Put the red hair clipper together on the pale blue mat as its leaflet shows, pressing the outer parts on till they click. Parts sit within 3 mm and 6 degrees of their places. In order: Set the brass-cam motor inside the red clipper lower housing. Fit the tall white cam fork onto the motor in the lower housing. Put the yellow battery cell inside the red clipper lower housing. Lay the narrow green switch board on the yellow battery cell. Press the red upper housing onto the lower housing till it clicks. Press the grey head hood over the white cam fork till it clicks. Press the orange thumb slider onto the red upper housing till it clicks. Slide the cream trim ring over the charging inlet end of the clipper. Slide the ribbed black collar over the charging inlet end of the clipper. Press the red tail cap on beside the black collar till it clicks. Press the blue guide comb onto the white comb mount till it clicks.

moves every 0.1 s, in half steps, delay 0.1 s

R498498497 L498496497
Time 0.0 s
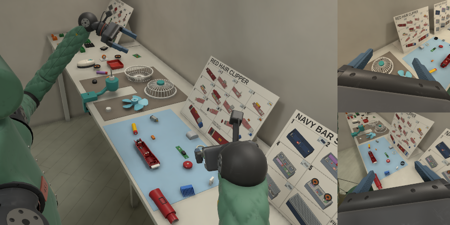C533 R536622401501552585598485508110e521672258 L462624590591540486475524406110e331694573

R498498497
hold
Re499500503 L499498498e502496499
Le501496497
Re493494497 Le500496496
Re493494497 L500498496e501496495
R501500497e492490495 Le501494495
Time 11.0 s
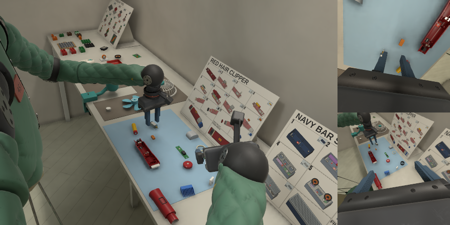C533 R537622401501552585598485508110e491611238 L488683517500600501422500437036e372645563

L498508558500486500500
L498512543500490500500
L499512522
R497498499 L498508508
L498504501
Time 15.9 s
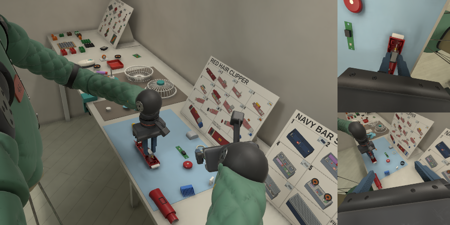C533 R537622401501552585598485508110e491611238 L487686472500600501412500453021e396649556

hold
hold
L498500501
L498504501
L497508502
L497508502
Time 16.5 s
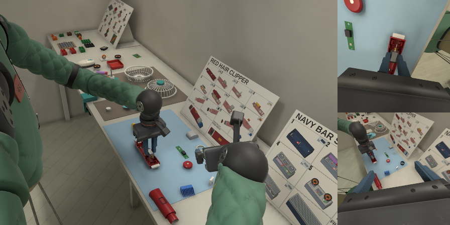C533 R537622401501552585598485508110e491611238 L487686472500600501412500453021e396649556

L497508502500498500500
L498508501
L498510501
L498508501
L497508499
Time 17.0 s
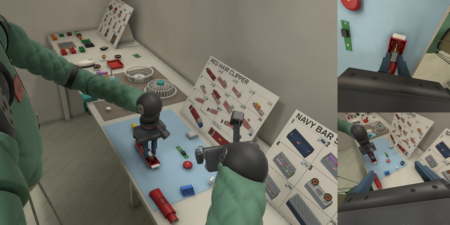C533 R537622401501552585598485508110e491611238 L487689472500600501412500453021e395650556

L497508499
L498506501500500500510
L498502501500500500504
hold
hold
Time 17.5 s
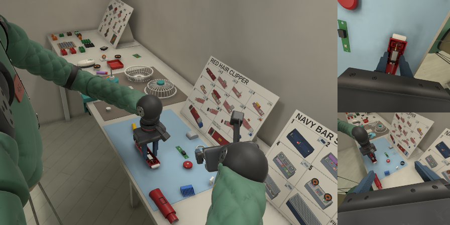C533 R537622401501552585598485508110e491611238 L487691472500600501412500452025e395650556

hold
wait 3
L498478501
L503460498497498499514
L530454484493492497500
L557462467490484495500
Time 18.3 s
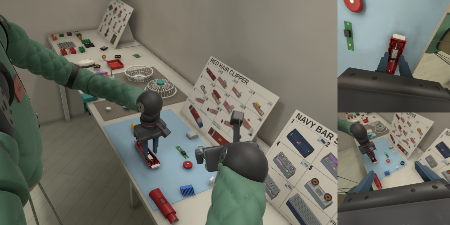C533 R537622401501552585598485508110e491611238 L488686472500600499412500452038e396649556

L581474456488478491500
L592486451486476488500
L595494449486474488500
L599494447484474486500e559538436
L596494451486474485500
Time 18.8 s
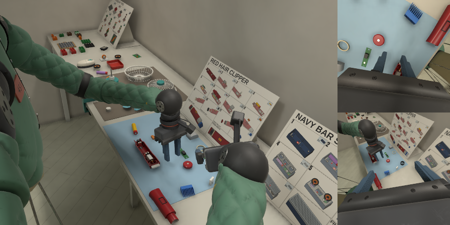C533 R537622401501552585598485508110e491611238 L511682460509599489424500435039e410655546

L597496448486474485500
L595496449488474484500
L594500450488476484500
L576506459490480487500
L555510471494486490500
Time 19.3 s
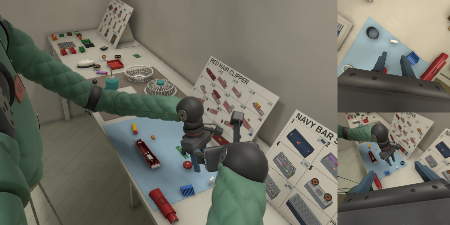C533 R537622401501552585598485508110e491611238 L536682447524595481440500420039e423663531

L532512483496492493500
L514512492498496497500
L503506498
hold
hold
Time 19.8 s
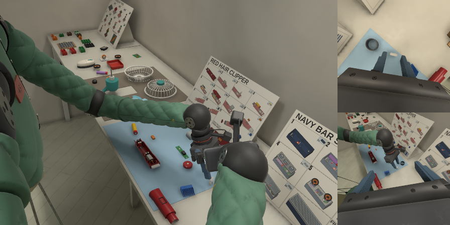C533 R537622401501552585598485508110e491611238 L542685443528594480445499417039e427665525

hold
L501512497502502499500e503506486
L504524495
L504528495500502500500
L503518498
L502512499
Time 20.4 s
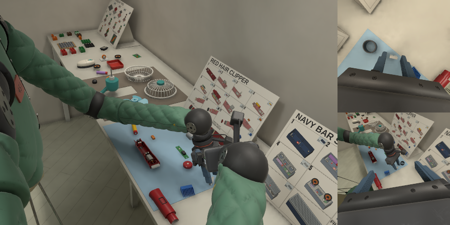C533 R537622401501552585598485508110e491611238 L543690442528594481443500418039e426666523

hold
hold
L498496501500500500478
hold
hold
hold
